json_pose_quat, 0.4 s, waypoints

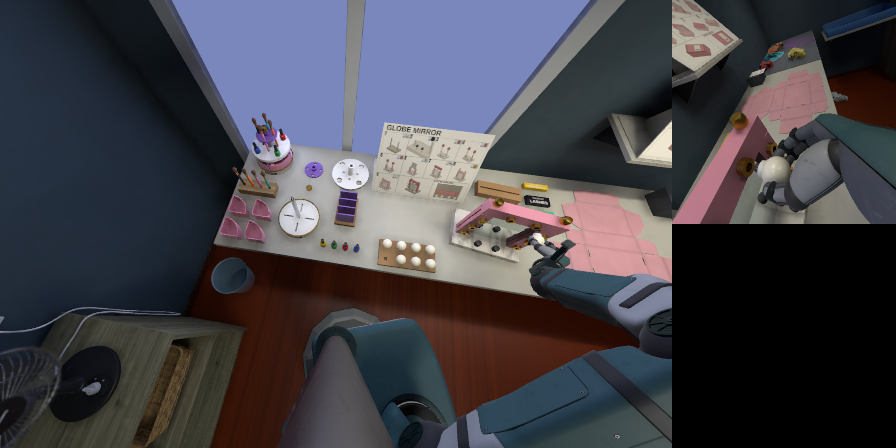R 619 341 236, 24 81 -54, 85 -45 -29, 28, tips 15 24 124, 25 67 125, 7 67 125. Base. Head 80 67. Camera -50 231 913, 7 38 -92, 99 -17 0
{"arm": {"position": [0.619, 0.341, 0.236], "rotation": [0.351, -0.784, -0.392, -0.329], "gripper": 0.028, "thumb": [0.015, 0.024, 0.124], "index": [0.025, 0.067, 0.125], "middle": [0.007, 0.067, 0.125]}, "base": [0.000, 0.000, 0.000], "head": [1.398, 1.169]}

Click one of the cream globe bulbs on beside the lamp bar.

{"arm": {"position": [0.622, 0.345, 0.236], "rotation": [0.340, -0.780, -0.411, -0.327], "gripper": 0.014, "thumb": [0.016, 0.039, 0.120], "index": [0.023, 0.059, 0.123], "middle": [0.007, 0.060, 0.123]}, "head": [1.397, 1.169]}
